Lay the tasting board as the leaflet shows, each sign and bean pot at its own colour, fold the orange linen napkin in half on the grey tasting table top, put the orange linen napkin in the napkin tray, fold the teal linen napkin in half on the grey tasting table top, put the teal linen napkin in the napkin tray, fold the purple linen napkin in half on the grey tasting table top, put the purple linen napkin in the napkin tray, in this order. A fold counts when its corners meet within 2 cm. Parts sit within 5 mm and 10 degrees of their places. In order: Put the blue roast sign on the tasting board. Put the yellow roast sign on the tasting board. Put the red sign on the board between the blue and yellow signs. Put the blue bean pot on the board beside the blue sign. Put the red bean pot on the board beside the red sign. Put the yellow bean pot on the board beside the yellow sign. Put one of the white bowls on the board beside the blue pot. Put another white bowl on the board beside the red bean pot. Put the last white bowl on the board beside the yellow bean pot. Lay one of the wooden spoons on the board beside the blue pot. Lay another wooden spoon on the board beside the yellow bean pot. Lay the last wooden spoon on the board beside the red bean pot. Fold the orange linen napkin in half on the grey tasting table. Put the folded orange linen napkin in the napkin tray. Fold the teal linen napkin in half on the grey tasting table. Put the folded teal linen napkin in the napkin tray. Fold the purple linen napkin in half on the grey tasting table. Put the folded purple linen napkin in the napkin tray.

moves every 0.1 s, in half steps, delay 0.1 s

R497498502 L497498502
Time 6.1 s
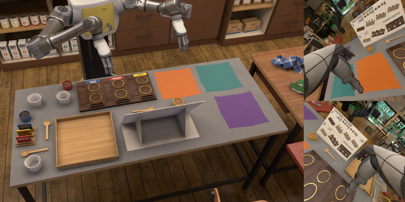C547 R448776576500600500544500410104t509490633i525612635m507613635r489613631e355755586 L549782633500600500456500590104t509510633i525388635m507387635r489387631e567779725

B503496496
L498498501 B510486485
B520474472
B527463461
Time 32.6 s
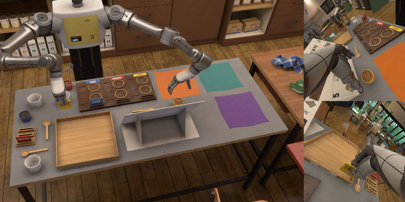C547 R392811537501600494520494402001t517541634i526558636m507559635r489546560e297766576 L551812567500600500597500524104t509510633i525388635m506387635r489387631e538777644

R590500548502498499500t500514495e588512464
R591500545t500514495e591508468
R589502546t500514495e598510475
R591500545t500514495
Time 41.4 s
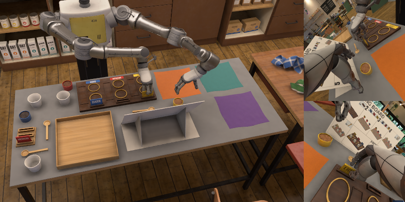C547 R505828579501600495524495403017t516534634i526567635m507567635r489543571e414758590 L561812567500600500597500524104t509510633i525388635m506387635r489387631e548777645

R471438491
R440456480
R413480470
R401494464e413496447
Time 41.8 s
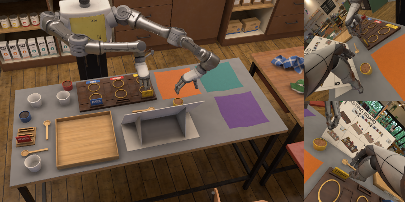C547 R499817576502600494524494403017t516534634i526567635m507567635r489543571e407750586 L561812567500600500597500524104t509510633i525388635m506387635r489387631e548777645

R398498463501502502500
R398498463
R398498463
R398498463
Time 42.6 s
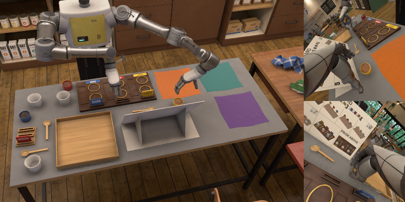C547 R460816561502600494523494403017t516534634i526567635m507567635r489543571e367746570 L561812567500600500597500524104t509510633i525388635m506387635r489387631e548777645

R400498462
R400496462
R401498461
R402498458500502500500
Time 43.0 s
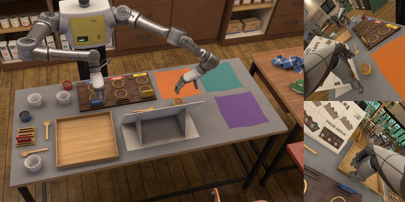C547 R437816551502600494522494403017t516534634i526567635m507567635r489543571e345744569 L561812567500600500597500524104t509510633i525388635m506387635r489387631e548777645

R402498455
R402498455
R402500455
R404500454
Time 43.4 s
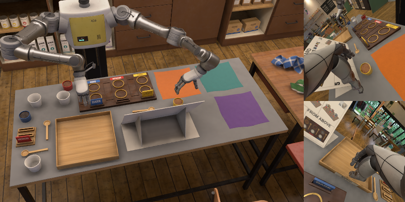C547 R416816541502600494522494403017t516534634i526567635m507567635r489543571e324745572 L561812567500600500597500524104t509510633i525388635m506387635r489387631e548777645

R404500451500502500500
R406498450
R407498449500502500500
R408498446
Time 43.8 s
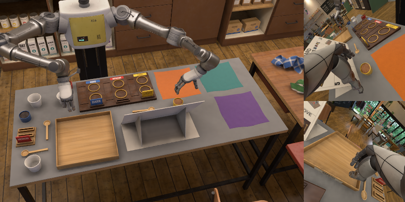C547 R397816531501600495521494402017t516534634i526567635m507567635r489543571e307745579 L561812567500600500597500524104t509510633i525388635m506387635r489387631e548777645

R408500446500502500500
R408500446
R408502446500502500500
R408500446
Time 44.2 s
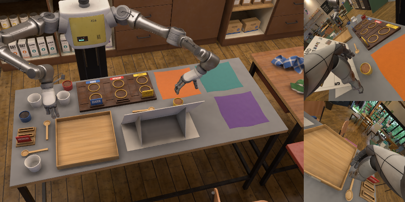C547 R380816520501600495520495402017t516534634i526567635m507567635r489543571e295747586 L561812567500600500597500524104t509510633i525388635m506387635r489387631e548777645

R411500447
R411500447499502498500
R408500446
R409500448498502501500
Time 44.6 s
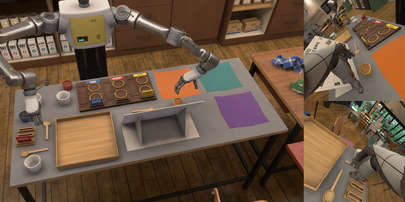C547 R359816506501600495519495402017t516534634i526567635m507567635r489543571e288749591 L561812567500600500597500524104t509510633i525388635m506387635r489387631e548777645

R416504450498502501500
R429516458e497518500
R446528468e502522493
R470538483e504524492
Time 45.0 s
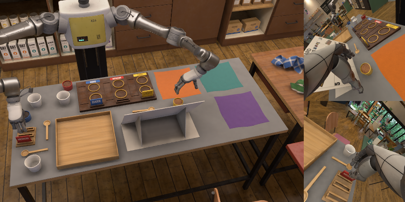C547 R343817496501600495518495402017t516534634i526567635m507567635r489543571e286753592 L561811567500600500597500524104t509510633i525388635m506387635r489387631e548777645

R488542497e504524492
R497534502e507516490
R500524503
hold
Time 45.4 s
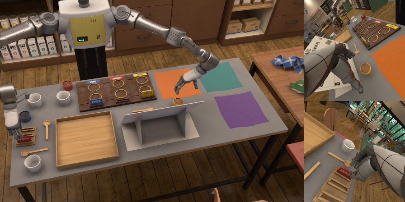C547 R337826493501600495518495402017t516534634i526567635m507567635r489543571e286756592 L561811567500600500597500524104t509510633i525388635m506387635r489387631e548777645

hold
R502498503
hold
hold
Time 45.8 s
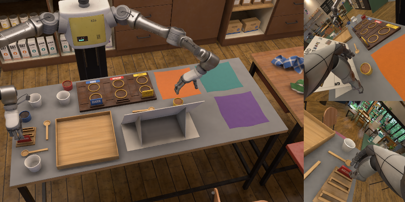C547 R337828493501600495518495402017t516534634i526567635m507567635r489543571e286757591 L561812567500600500597500524104t509510633i525388635m506387635r489387631e548777645

R501504502500502500500
R502512503
R502520503
R500524503
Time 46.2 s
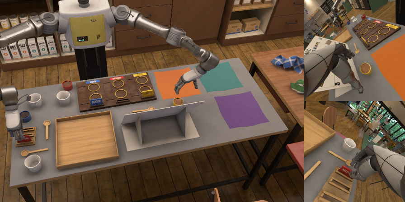C547 R338829493501600495517495402017t516534634i526567635m507567635r489543571e286757591 L561811567500600500597500524104t509510633i525388635m506387635r489387631e548777645

R500522503
R500518503
R500510503
hold
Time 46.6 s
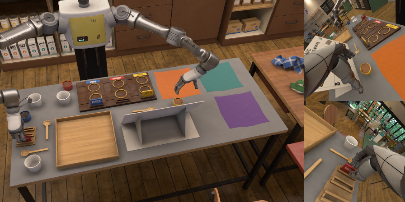C547 R338834493501600495517495402017t516534634i526567635m507567635r489543571e287759590 L561811567500600500597500524104t509510633i525388635m506387635r489387631e548776645

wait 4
R502498503
hold
hold
hold
